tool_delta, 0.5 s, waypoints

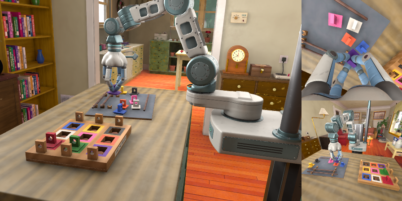R -151 279 1101, 0 100 0, -36 0 -93, 22, tips 0 -20 156, 10 0 156, 0 21 157, -9 0 156. Base. Camera 396, 1 29 96, 100 -4 0

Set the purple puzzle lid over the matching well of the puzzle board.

R571667500500501566485t500510496i484500491m500484492r516500491 B500500500
